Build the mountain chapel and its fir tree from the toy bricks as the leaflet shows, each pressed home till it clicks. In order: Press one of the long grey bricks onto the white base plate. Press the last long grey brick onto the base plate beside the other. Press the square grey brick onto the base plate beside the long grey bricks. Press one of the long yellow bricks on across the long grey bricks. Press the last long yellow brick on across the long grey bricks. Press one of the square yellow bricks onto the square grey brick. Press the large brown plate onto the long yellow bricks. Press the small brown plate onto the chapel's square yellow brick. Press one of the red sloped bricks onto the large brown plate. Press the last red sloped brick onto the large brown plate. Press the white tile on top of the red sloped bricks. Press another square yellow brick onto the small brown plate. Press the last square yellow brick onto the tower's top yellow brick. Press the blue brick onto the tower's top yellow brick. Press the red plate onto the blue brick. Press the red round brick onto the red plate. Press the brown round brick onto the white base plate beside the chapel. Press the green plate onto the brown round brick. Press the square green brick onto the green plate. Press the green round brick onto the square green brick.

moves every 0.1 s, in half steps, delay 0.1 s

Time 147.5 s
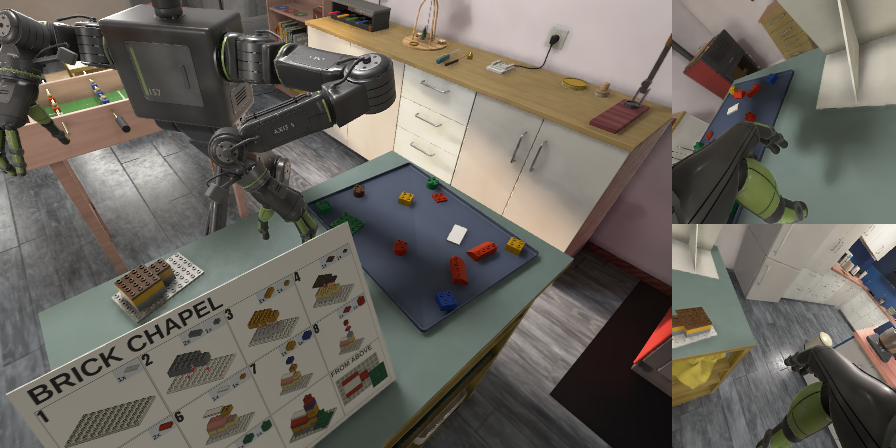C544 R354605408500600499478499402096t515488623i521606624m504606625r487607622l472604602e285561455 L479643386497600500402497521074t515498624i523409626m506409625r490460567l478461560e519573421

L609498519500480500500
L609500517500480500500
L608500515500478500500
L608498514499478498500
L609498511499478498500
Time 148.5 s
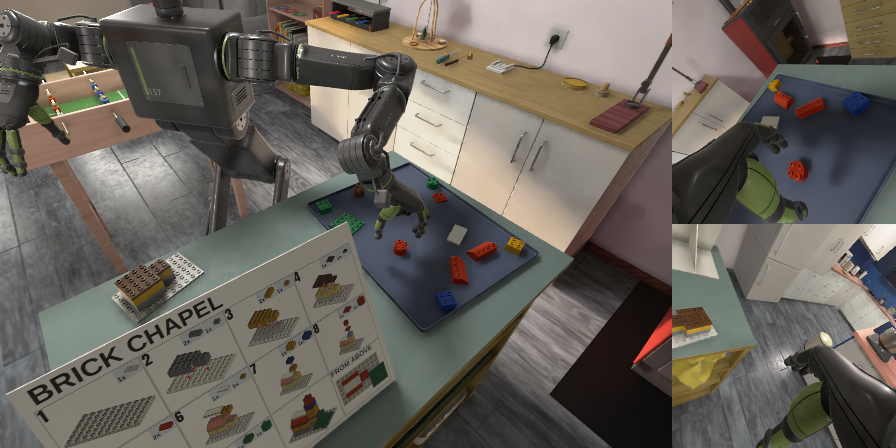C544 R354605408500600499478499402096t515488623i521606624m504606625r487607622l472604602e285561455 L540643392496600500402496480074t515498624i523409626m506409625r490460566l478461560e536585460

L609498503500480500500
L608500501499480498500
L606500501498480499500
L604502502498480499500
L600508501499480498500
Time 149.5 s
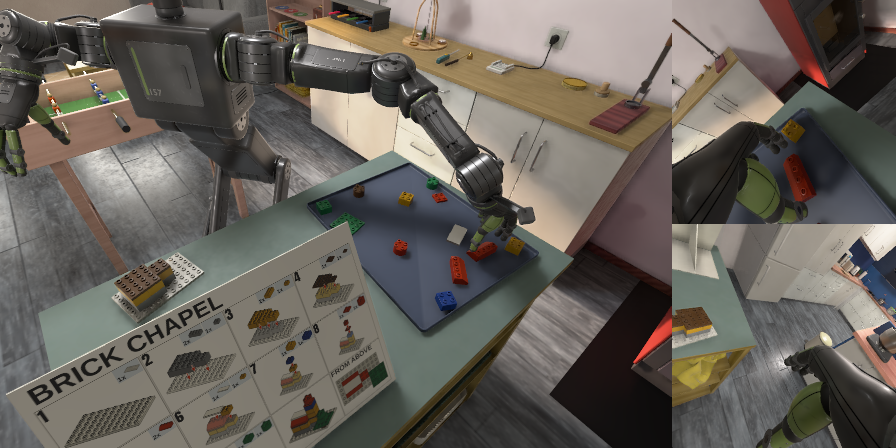C544 R354605408500600499478499402096t515488623i521606624m504606625r487607622l472604602e285561455 L589650392495600498414495450074t515498624i523409626m506409625r490460566l478461560e533581447

L499498502
hold
L497498503
L493506504
L490514507
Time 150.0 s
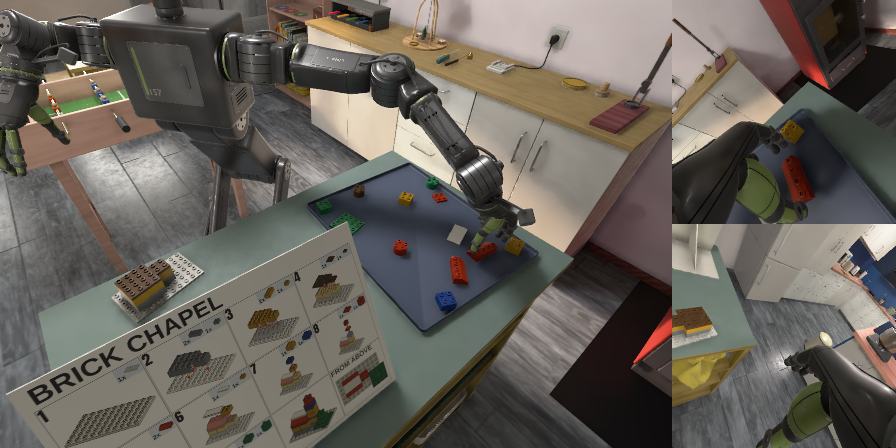C544 R354605408500600499478499402096t515488623i521606624m504606625r487607622l472604602e285561455 L589651392496600498414495450074t515498624i523409626m506409625r490460566l478461560e532581446

L490518507
L493518506t500495500i500504500m500505500
L497510503
L498502501t500495500i500504500m500505500
Lt500496500i500504500m500505500
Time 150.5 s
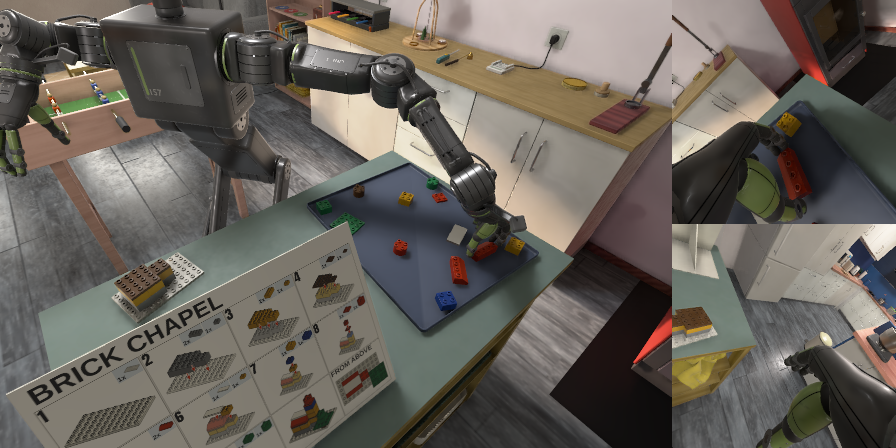C544 R354605408500600499478499402096t515488623i521606624m504606625r487607622l472604602e285561455 L588656393496600497414495450066t515494624i523412626m506413625r490460566l478461560e533582446

L497498503t500496500i500504500
Lt500496500i500504500
Lt500487499i500505500m500506499r500500499l501500499
Lt501472496i499512499m500513497r500500497l501500497
Lt502465493i499515498m500517496
Lt502471495i499513499m500515497r500500497l501500497
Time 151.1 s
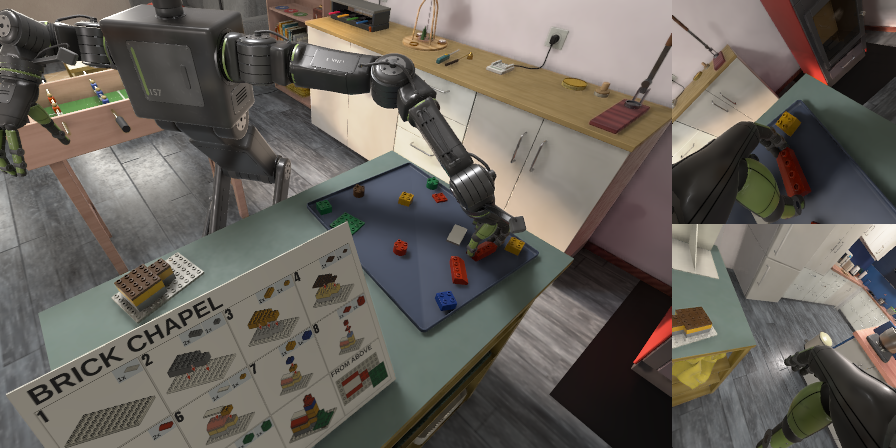C544 R354605408500600499478499402096t515488623i521606624m504606625r487607622l472604602e285561455 L588656393496600498414495450058t515490624i523416625m506416625r490460564l479461558e532582446

Lt501475496r500500497l501500497
Lt501480498i499510500m500512499
L497496503t501486499i500507500m500509499r500500497l500500498
Lt500489499i500505499m500507499r500500497l500500498
Lt500492500i500504500m500506499l500500498
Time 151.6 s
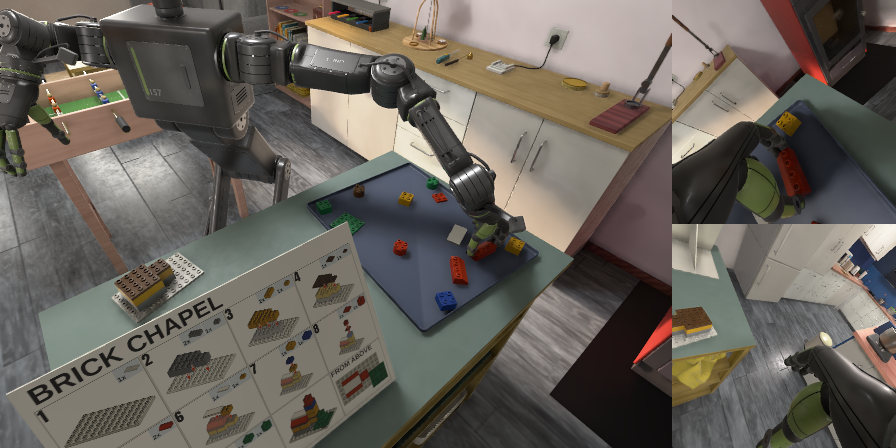C544 R354605408500600499478499402096t515488623i521606624m504606625r487607622l472604602e285561455 L588656393496600498414495450059t515490624i524416626m506416626r490460560l479461555e533582446

Lt500492500r500499498l500499498
hold
L497482503t501487499i499505500m500507499l500499499
L497458503t501482498i499508499m499509498r499499499l500499499
L483442499498506501500t501479498i499509499m499510498
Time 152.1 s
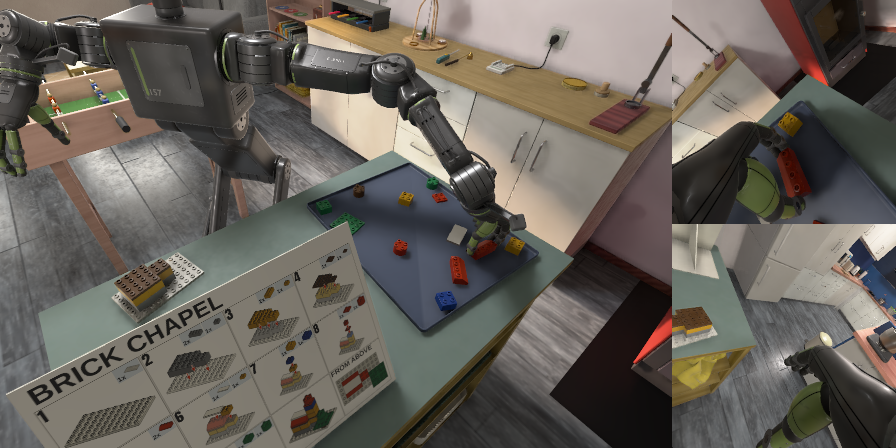C544 R354605408500600500478499402096t515488623i521606624m504606625r487607622l472604602e285561455 L587653393496600498414495450059t515491624i524416626m507417625r491460558l479460552e533582447

L455436494500518500500t501481498r499499499l500499499
L431446490500530500500t501483499i500507500r500498499
L418464488500536500500t501485499m500508499
L413478485500538500500t501486499i500506500
L412488483500538500500
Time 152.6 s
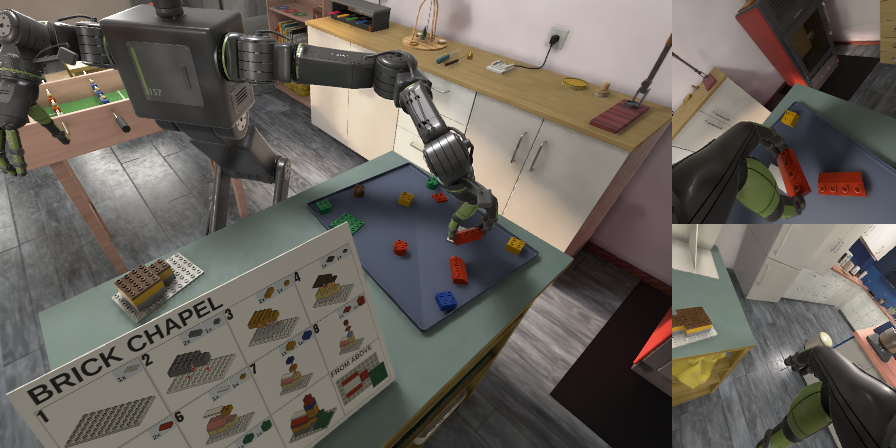C544 R354605408500600499478499402096t515488623i521606624m504606625r487607622l472604602e285561455 L572641390495600498404495471059t516491624i524416626m506417625r490457556l478459551e536583459

L413492485501538502500
L411494485501538502500
L411494485500538500500
L412492483500538500500e499508504
L413494485501538502500
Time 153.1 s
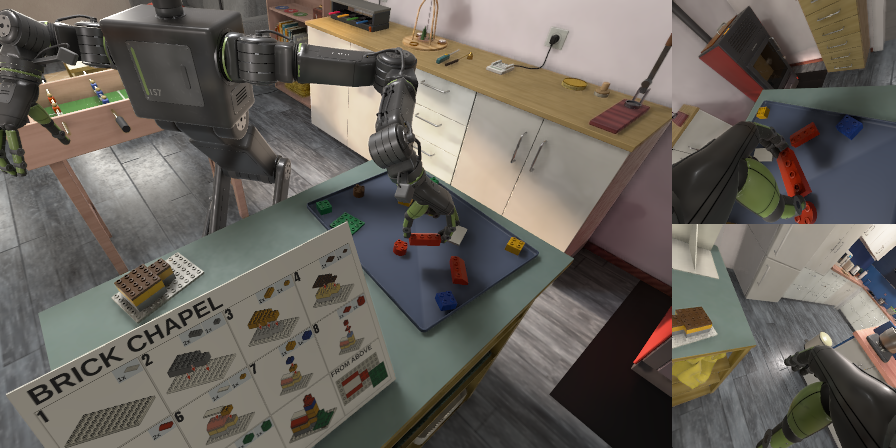C544 R354605408500600500478499402096t515488623i521606624m504606625r487607622l472604602e285561455 L548639386496600500400496507059t516491624i524416626m506417625r490457556l478459551e536584464

L413494485501538502500
L413494485500538500500
L412494483498538501500
L413494485499538502500
L413494485501538502500t500487499i500506500m500507499
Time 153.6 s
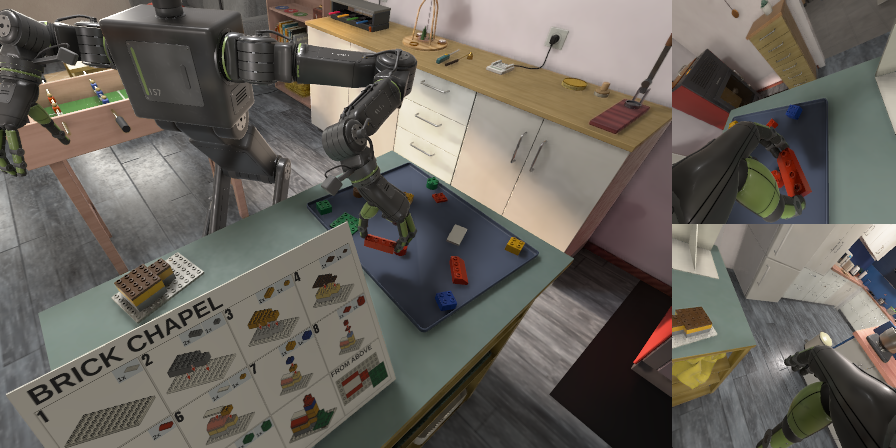C544 R354605408500600499478499402096t515488623i521606624m504606625r487607622l472604602e285561455 L524638381496600502410495543059t516491624i524416626m506417625r490457556l478459551e536584462

L411494485500538500500
L411494485500538500500
L413494485500538500500
L413494485500538500500t500486499m500508499
L413494485500538500500
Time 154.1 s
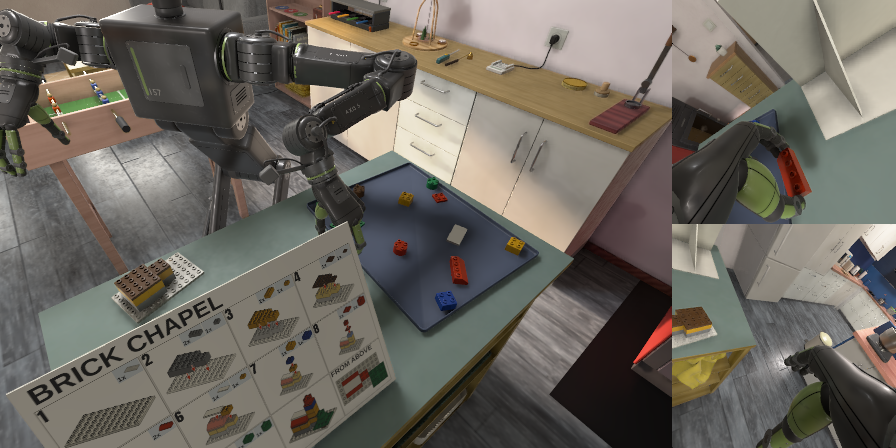C544 R354605408500600500478499402096t515488623i521606624m504606625r487607622l472604602e285561455 L500638377497600504431495572059t516491624i524416626m506417625r490457556l478459551e535581453

L411494485501538502500
L411494487501538502500
L413494487498538501500
Re502500499 L413494485498538501500e477484448
L413494485500538500500e472480444
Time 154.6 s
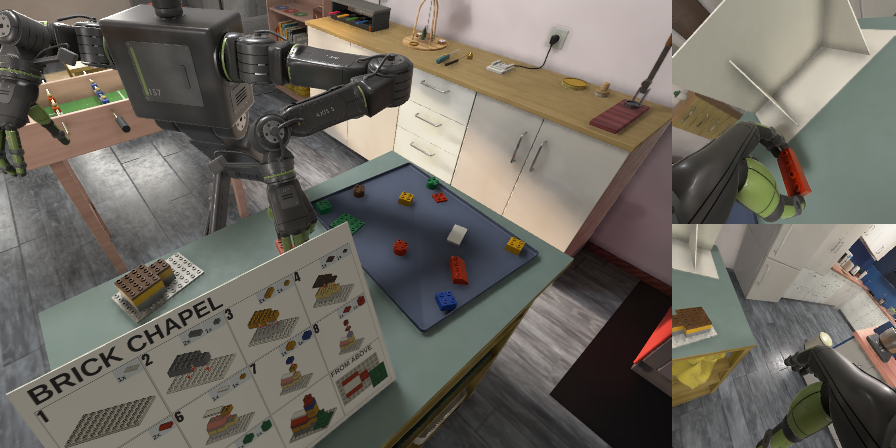C544 R354605408500600500478499402096t515488623i521606624m504606625r487607622l472604602e285561455 L476637373498600505461495592059t515491624i524416626m506417625r490457556l478459551e530579440

L413494487500536500500
L411496487500538500500
L413494487498538501500
L413494487499538502500
L413494485501538502500e459486449
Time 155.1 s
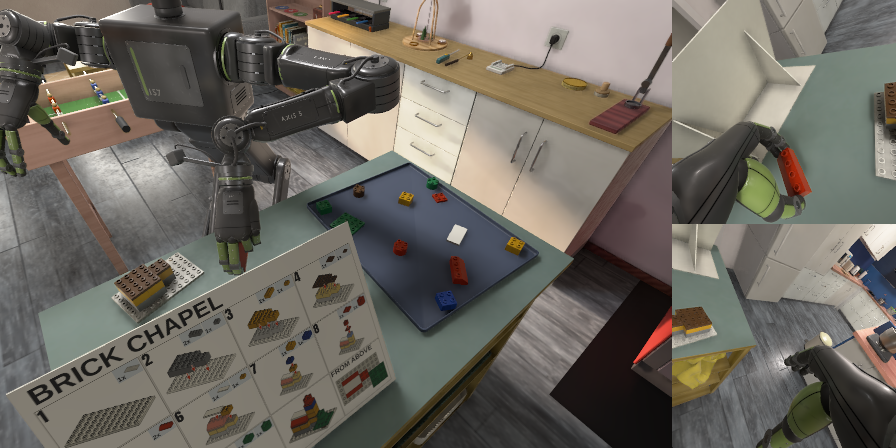C544 R354605408500600500478499402096t515488623i521606624m504606625r487607622l472604602e285561455 L452636368500600505497495600059t515491624i524416626m506417625r490457556l478459551e522575425

L413496485500538500500e454484448
L413496487498538501500e451488451
L413496487498536501500
L415496486498536501500
L417498486501536502500
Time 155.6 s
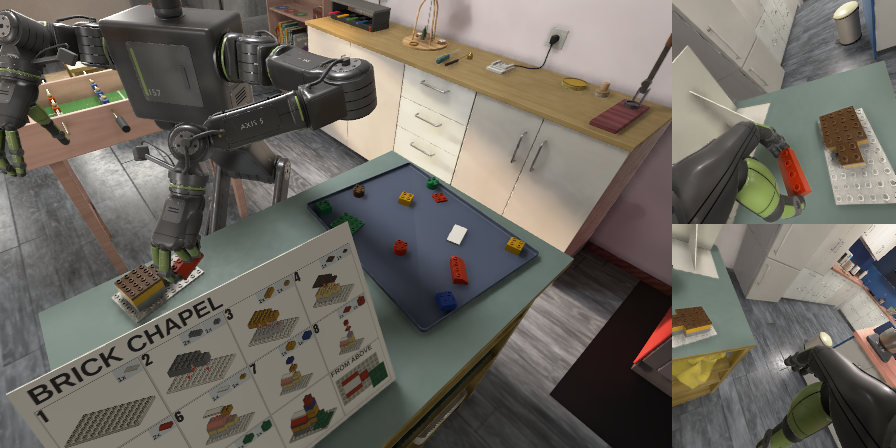C544 R354605408500600500478499402096t515488623i521606624m504606625r487607622l472604602e285561455 L428636364502600505532495595059t515491624i524416626m506417625r490457556l478459551e509572411

L422504487500536500500
L424508488498534501500e447502465
L438514492499526502500e455502473
L460526497501518502500
L481524499500510500500
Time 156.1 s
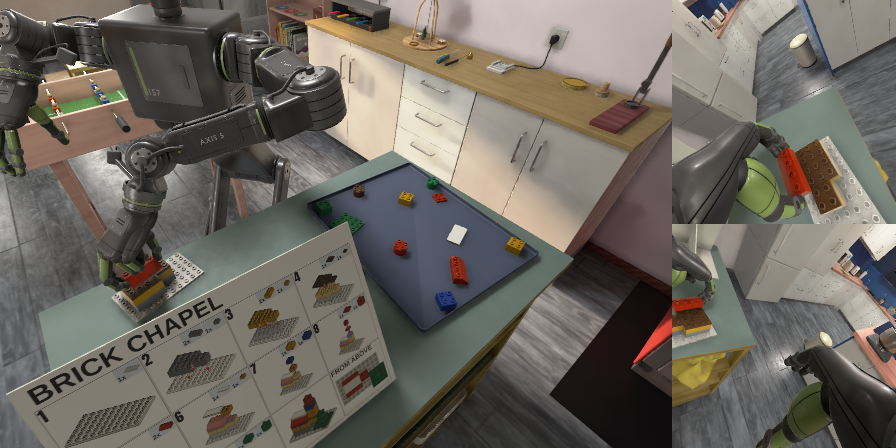C544 R354605408500600499478499402096t515488623i521606624m504606625r487607622l472604602e285561455 L408639361503600505559494581059t515491624i524416626m506417625r490457556l478459551e494572402

L496510499
hold
hold
L501498504
L499500502
